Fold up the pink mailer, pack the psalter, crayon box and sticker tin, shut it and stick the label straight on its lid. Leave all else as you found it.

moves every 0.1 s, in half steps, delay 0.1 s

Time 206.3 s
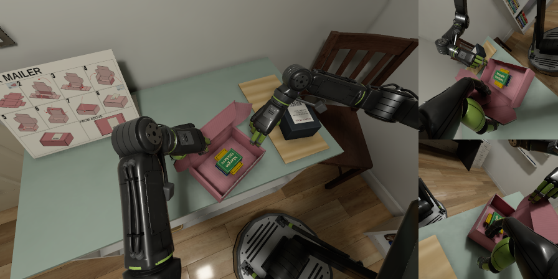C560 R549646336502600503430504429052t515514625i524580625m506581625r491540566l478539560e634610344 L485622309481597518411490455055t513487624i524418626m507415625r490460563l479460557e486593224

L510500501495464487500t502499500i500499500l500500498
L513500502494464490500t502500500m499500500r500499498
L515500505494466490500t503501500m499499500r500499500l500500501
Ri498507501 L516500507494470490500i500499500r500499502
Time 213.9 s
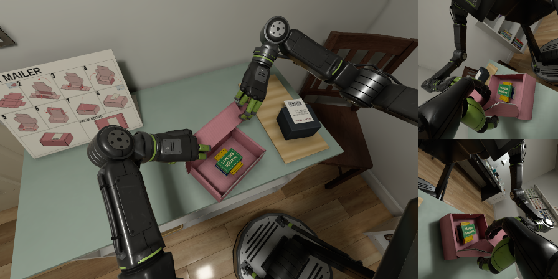C560 R529620347465594492485486402050t515514625i524579626m506579625r490540566l479539559e610597346 L487621307508593535402514485050t515483624i524418626m506418625r490459561l478459555e487594225

R500498484499534491500i500501500m500502500 L514498501491466501500t500502500i500501500m500502501r500500502l501501503
R498498485501534490500m500501500 L514500504491466501500t500503500i500502500r500500502l501502503
R496500486500532488500t500501500 L514500504488466500500r500500502l500501503
R495500487500530488500 L513500506488468500500t500502500m500501500r500500502
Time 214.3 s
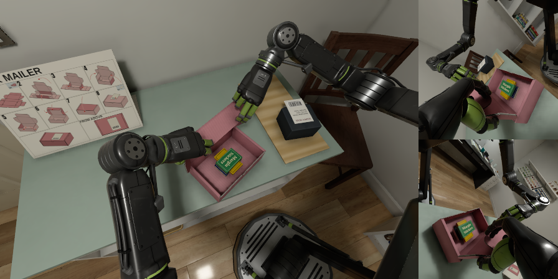C560 R528620344472596501459489409053t515513625i524580625m506581625r490540566l479539559e615599347 L489621307499596528409511459052t515486624i524419626m506420625r490459563l479461558e487597220

R493500488503528489500m500499500 L512500509489472502500r500500502l500500502
R491500489503524489500 L513500511489478504500r500500502
R490498490502518492500 L513500511490482503500
R493498492501510495500 L508498507494490501500t501498500r500501501
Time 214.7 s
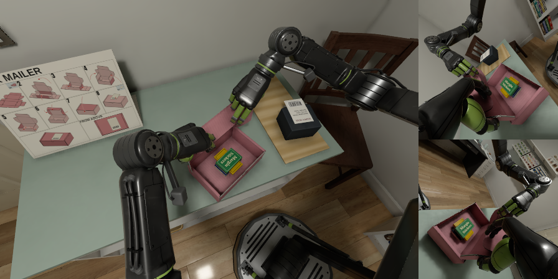C560 R527620342481598507443494418052t515512625i524580625m506579625r490540566l479539559e614599346 L491621309493598519418506443053t515489624i524420626m507421625r490459565l478461560e487597220

Rt500502499m500501500 L503498501498496501500
Lt501497500
Rt500503499
Rm500501500 L502498499t501497500
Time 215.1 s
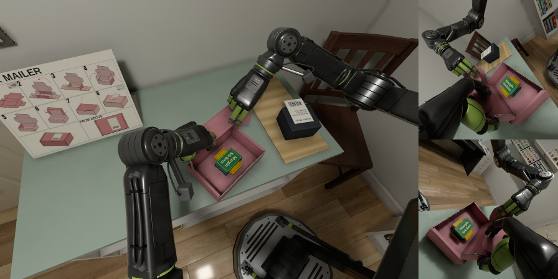C560 R526621342482598507442495419052t515513624i524580625m506580625r490540566l479539559e614599346 L492621309493598518419505442053t515488624i524420626m507420625r490460566l479461560e487596220

Rt501503500 Lt501497500
R502496496 Lt501496500
hold
R503496498
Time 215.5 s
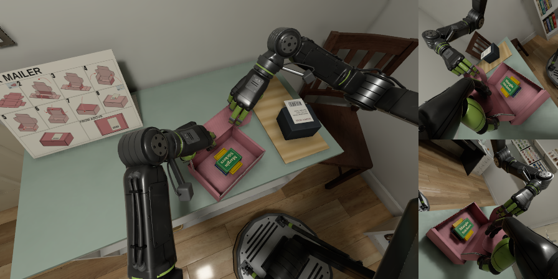C560 R526620342482598507442495419052t515513624i524580625m506580625r490540566l479539559e614599346 L492621310493598518419505442052t515487625i524420626m507420625r490460566l479461560e487596220

R503496498
hold
Rt500502501 Lm499499501
hold
R497498495501496502500 L505498504501504502500t500498499
R490498490502488503500 L510498513504512502500
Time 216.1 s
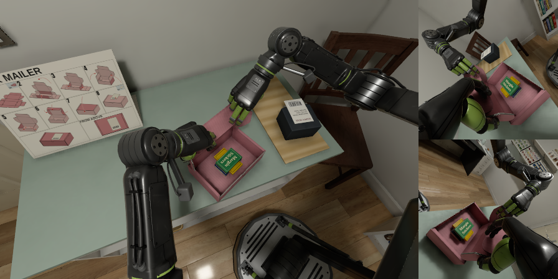C560 R527620342482598507442495419052t515513625i524580625m506580625r490540566l479539559e614599346 L492621309493598518419505442051t515486625i524420626m506420626r490460566l479461560e487596220

R482498485505484504500 L516498519505518504500m499499500
R478496483505482504500t500503500 L517498520504518507500t500497500
R483496487505486504500t500504499 L514498515503514505500
L508498507
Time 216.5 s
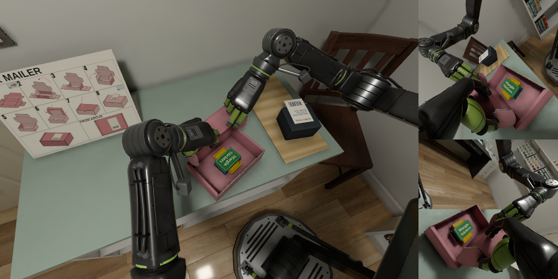C560 R522620339479597508452496412054t516511625i524580625m506580625r490540566l479539559e609598345 L494621314492597522412503453053t516488624i524420626m505420626r490460566l479461560e488596226

Rt499507499 Lt499494500m501500500
Rt498508499
R500498496t498509499 Lt498492500
R502496496495498503500t497510499 L503496498504504495500t498491500
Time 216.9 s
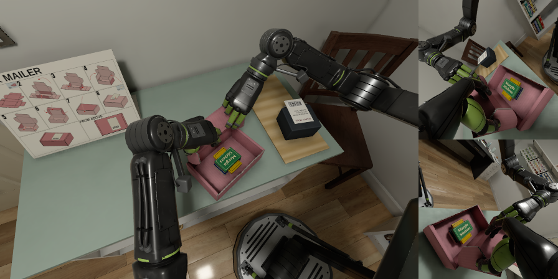C560 R522620339478597508453497412055t517510624i524580625m506580625r490540566l479539559e609598345 L494621314492597522411503454055t516490624i524420626m506419626r490460566l479461560e488596226

R507492496485494511500 L504494495510508485500
R510492497480492517500 L507492492515512478500
R510492497478494518500 L507492489518514476500
R510490497478494518500t497511500 L507492489518516476500t497490499
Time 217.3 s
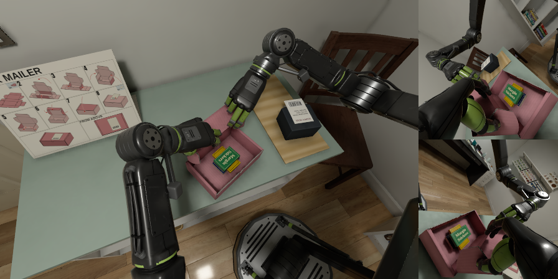C560 R523619338469595495458481411055t516510624i524580625m506580625r490540566l479539559e612602345 L495620313507595532410519461056t516490625i524420626m506419626r490460566l479461560e489599224

R511490496478492518500 L507492489518516476500t497489499e503512498
R510492497476496514500i500501500 L505492493514510473500t497490499i500499500
R505492497471504510500t497512499 L503494494506500471500t498489499
R503492498469508506500t497512499m500501500e508512493 L504494495501494467500t498489499m500499500
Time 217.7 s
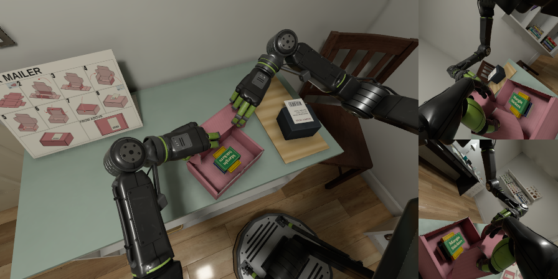C560 R525618338460590480462464415056t515510625i524580625m506580625r490540566l479539559e615605344 L495619311524589540412537469056t515490624i524420626m506419626r490460566l479461560e489601223

R502492496468508505500t497513499i500501500 L502494496501492467500
R503492498467510503500 L503494498501492467500i500499500
R502494496465510504500m500501500 L503494498501490467500t498488499
R503496498465510504500i500501500 L505496497501490467500m500499500
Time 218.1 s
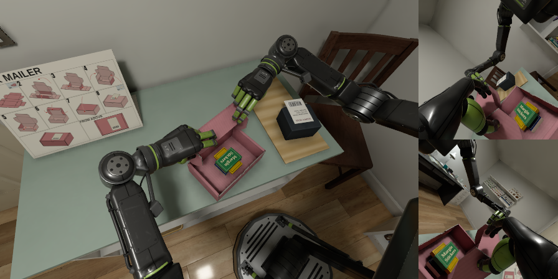C560 R526616338455580461457442431057t513510625i524581625m506581625r490540566l479539559e618610341 L495617310543580543428559463057t514491624i524418626m506419626r490460566l479461560e492605221

R503496498467510503500t499513498 L504496495503492466500
R502496496468508505500t500513499i500501500m500501500 L503498498502492464500t500488500i500499500
R501496497466510506500t501513499 L503498498500492465500
R501498497472508504500t502513499 L503498498501494474500t502488500
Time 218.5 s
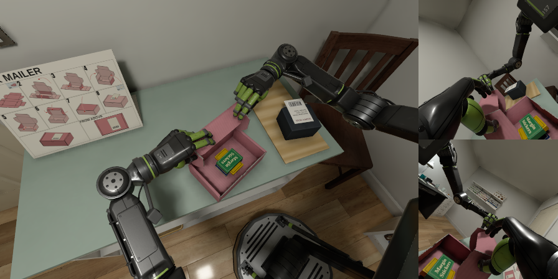C560 R527615339450569447453427450058t512510624i524582625m506582625r490540566l479539559e620614338 L494616309558567547447574458057t513490624i524418626m506418626r490460566l479461560e494610220

Rt503514499
L508498502501500495500
Rt503513499 Lt502488499
Lt502487499
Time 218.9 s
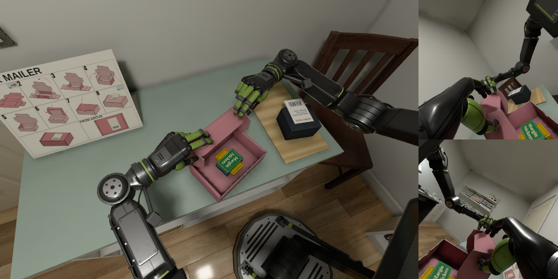C560 R527615339449566445453425454057t514511624i524582625m506583625r490540566l479539559e620615337 L494616309560564547452577457057t514490624i524418626m506418626r490460566l479461560e495611220

Rt503513499 Lt502487499
Lt502487499
hold
Rt502514500
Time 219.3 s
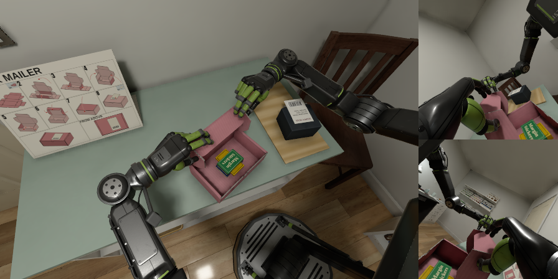C560 R527615339449566445453425454057t515511624i524582625m506583625r490540566l479539559e620615337 L494616309560564547452577457056t515489624i524418626m506418626r490460566l479461560e495611220

hold
R497496490496502500500t501513500i500501500m500501500 L509498504502498496500t501489500i500498500m500498500
R493498492492516498500 L508496507499484494500
R493498495490528494500t501512500i500502500m500502500 L509496508492472491500t500491500i500497500m500497500
R493498495489532493500m500501500 L509498508490466490500
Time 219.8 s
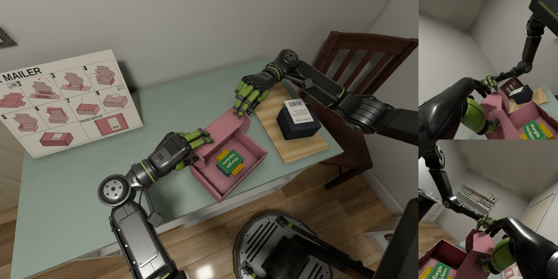C560 R527615340446565447448425460058t515510625i524583625m507583625r490540566l479539559e624618336 L494616310557564551457576452059t516490624i524416626m506416626r490460566l479461560e496613215

R491498496488534495500t502511500i500502500m500501500 L506498510491466489500t501491500i500498500m500497500
R492498498488536495500i500501500m500501500 L504498511491466489500t502491500e507516457
R493500500487536494500t504511500i500501500m500502500 L504498511491464489500t503493500i500498500m500497500
R493500500487534494500i500501500e539510491 L506500510490464490500i500498500
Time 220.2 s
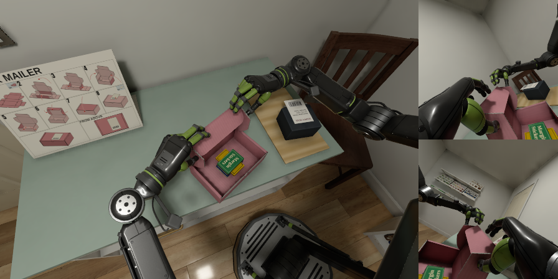C560 R526615341438566458435426480060t512510625i524585625m507585625r490540566l479539559e633622334 L492616311547566559476573436063t513492624i524414626m506413626r490460566l479461560e496616204

R495500499487534494500t506509500i500502500 L504500511490464490500t505495501i500497500m500498500
R495500499487536494500m500501500 L503500510491464489500t506495501
R496500500487536494500t508507500m500501500 L502502508491464489500t507496501i500497500m500498500
R496500500487534494500t508506500 L502504508490464490500t508496501
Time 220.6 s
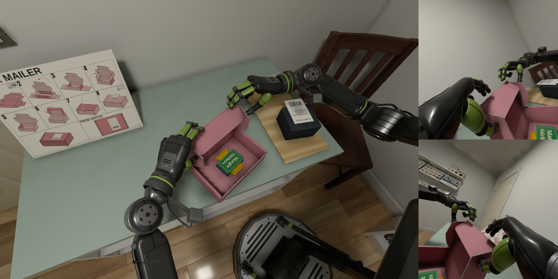C560 R525615343433568470428430504061t511510624i524586625m507586625r490540566l479539559e642621334 L490616313534569564499568427068t511494624i524411626m506411626r490460566l479461560e495615196

R495500499489532493500t506504500m500499500 L502504508487468489500t506496501i499500500m500501500
R494502497493520483500t505501500i500498500m500498500 L505506509483476491500t504493500i500504500m500504499r500500499l500500499
R493506495494510474500t504503500i500495500m500496500 L507510508477484492500t504491500m500505499r500499498l500500498
R491508496494506469500t504509500i500496500m500496500r500500499 L504512507473486493500r500500497
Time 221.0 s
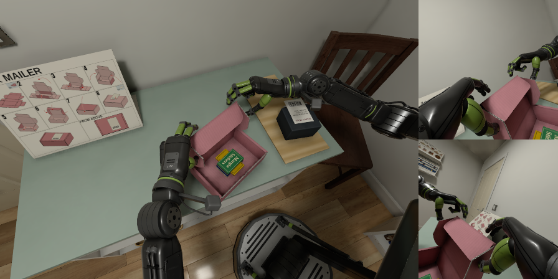C560 R524616345436574478423440521062t511509624i524586625m507585625r490540566l479539559e642618337 L489617314525576560517558420067t511494624i523412626m506413625r490460565l478461559e491609193

R493508495494504466500t505520499i499492500m500492499r500500497l500500497 L503510505473486493500t505490500i500504500m500504500r500500497l501499498
R494508494494504466500t505518499 L504510502473488493500t505493500i500503500m500502500r500500498l501499498
R494508494496504470500t505510500i500496500m500498500r500500497 L504510500474488495500t505492500i500504500m500504500
R497502495497504483500i500496500r500500497l500501498 L503506501485492497500m500502500
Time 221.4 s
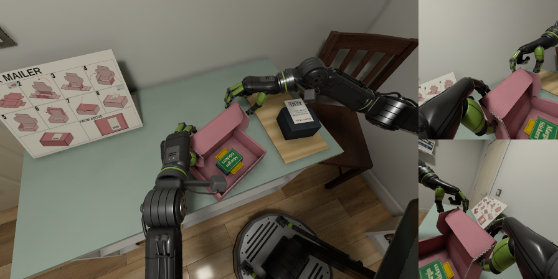C560 R524619345456587477411461525048t510516624i523582626m507578624r490540563l479539557e635613341 L489619314524586545526539412058t511489624i524416626m506417625r490460562l479460557e489605198

R500500493499498494500t504504500i500498500m500501500r500500499 L505500501496500500500l500500499
R499498487504486500500t501501500i499500500m500499500r500500501l500500501 L513500502500514504500t505500501r500500502l500500502
R500498484507474500500t500499500i500502500m500500499l500499501 L517500502500528507500t505501501m500499501
R499498482509468499500 L520500502500534507500t506500501
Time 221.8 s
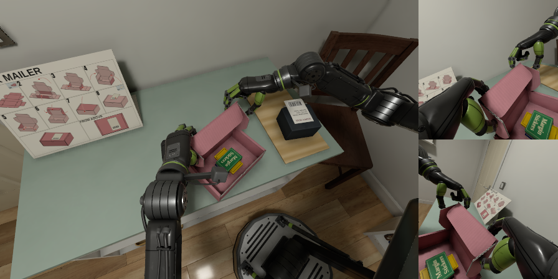C560 R524619344462589476408466519050t509515624i522581626m507578625r490540563l478540556e634611342 L490620313524589539521535409057t511490624i524418626m506418625r490460563l479460557e488604200

R500500484509468499500t501501500m500501500 L519500501502534508500t507498501r500500502l500500501
R507502480506474503500 L522502494504528507500r500500502
R515504475504480507500t501504500 L526504485507522505500t503494500i500502500m500502499l500501501
R521508472503484510500t506504501i501500500m500500501r500500503l501500503 L529508478511520503500t500485500i500505500m500506499r500500498l501500499
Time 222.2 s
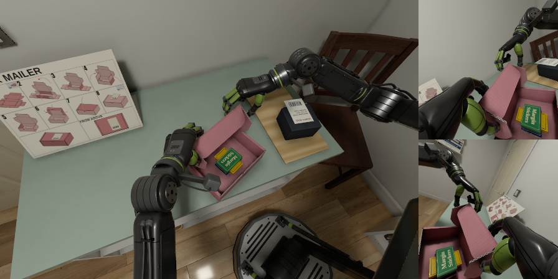C560 R524620340467591474407465497057t509510624i522584626m507579624r490540563l478539557e633610343 L493621313527590535498537407062t514495624i524418626m506417626r490460565l478460559e488604201

R524512470503484510500t506509500i501498500m500498500r500500502l501500502 L531512477513518502500t500476498i500509499m500509498r500500497l501500497
R526516469503484510500t506515500i501495500m500496500r500501499l501501499 L533516476511520503500t501471496i500512499m500511498
R525518467503482510500t504523497i500492499m499492498r500500497 L533518476509522504500t502476497i500511499m500506499r500500497
R523520468503482510500t503527496i500490499m499492498r500500497 L534520478509524504500t503483498i500509499m500501500r500500497l500500498
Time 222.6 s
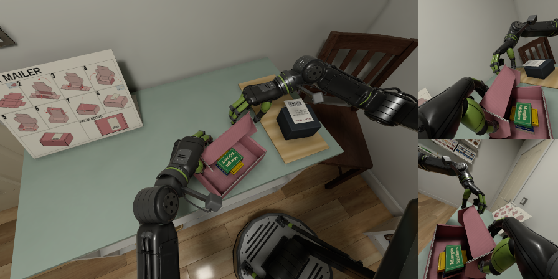C560 R530622335464589473410459485057t511508624i523583626m507577625r490540564l479540557e639613341 L498624308530588538484544411051t511489624i523418625m506428623r490460563l479460556e490607196

R520524470502484508500t503525497i500492500m500495499r500500497l500500498 L532524479507522505500t503489500i500507500m500496501l500500498
R518526471502486503500t503519498i501494500m500501500r500500497l500500498 L531528482501518506500t503492500i501505500m500495501r500500497l500499498
R515530470503488501500t502514499i501497500m500504501l500501498 L530532485497516506500t502493500i501503500m500495501l500499498
R513532471504490500500t503510500i501499500m500506502r500501497l501501498 L529534486497516506500t502494500i501501500m500496501r500499498
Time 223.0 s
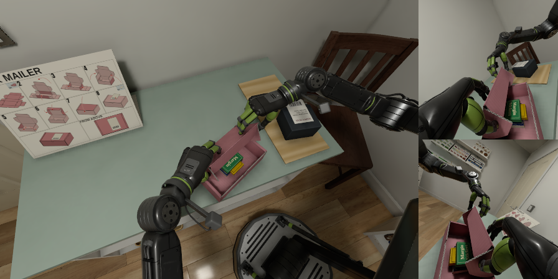C560 R534628330463588471414456475051t511511624i523582625m506571623r490540561l478540555e643616338 L503629304531588537470546416054t512492624i523420625m506425624r490460560l479460554e492610194

R513532474503490498500t503508500i501500500m500505501l500501498 L526534485496514505500t502494500i501500500r500498500
R510532478502490499500t503507500i501501500m500504501 L522536487496510505500t502494500m500498500r500499501l500500501e503504501
R510534481501492502500t503506500i500501500r500501500l500499501 L519536489498510504500t502494500i501500500m500498500r500500503l500501503
R509536483502492503500t503506500i500501500m500502500r500500502 L516536488501510502500m500499500
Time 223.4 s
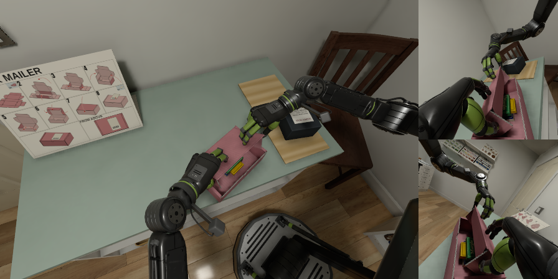C560 R537635326465589471416457468056t510509624i524582625m506577625r490541558l478541553e645618336 L507636301530590532462543418059t512494624i524418625m506421625r490458559l478459553e493611194

R506532487500492504500t503508500l501499502 L516536491503508501500t502491500i500502500m500501500
R504518491t505510500i500498500m500499500 L510522494t503488500i500504500m500502500r500500499l501500499
Rt505512500r500501499l501500500 Lr499499498l501499498
Rr500501499
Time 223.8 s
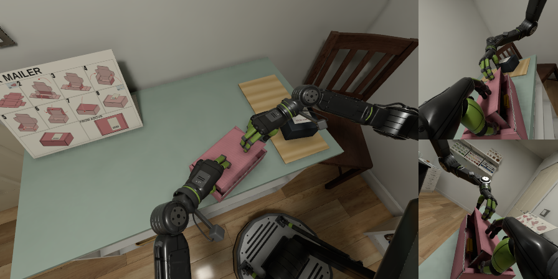C560 R538641324465589470418455464057t510508624i524583625m506578625r490541560l479540555e646620334 L508642299531589533458544420059t511494624i524418625m506422625r490459561l479460555e494613193

Lr500499498l500499498
R500498496501498497500 L506500499497502502500l500500499
R501498495511494487500 L504500495486504513500r500500501l500500501
R504498495519492477500m500499500 L504502491477504520500t504489500i499505500r500501502l500501502
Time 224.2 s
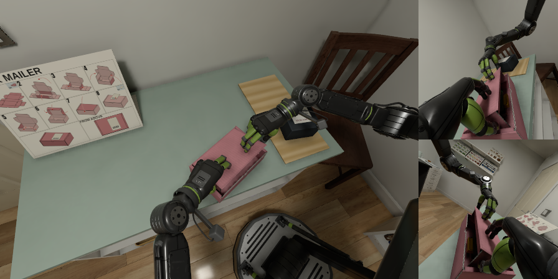C560 R539641324469591472417460461056t512510624i524583625m506578625r490542559l479540554e644619335 L508642299528592528455539419057t512492624i524417625m506422625r490458559l478459553e493612194

R510496501522492474500r500500501 L499502487473506525500
R515496505523492473500t502510499i500497500m500497499 L498502485471508526500t503490500i499507500m500502500
R514498501525490472500t502509499i500496500m500496499r499500500 L502504487474510527500t502490499i500508499m500503499
R510502494526488473500t500495500i500499500m500504500r500499505l500499505 L507506489476512526500t501493499m500503499
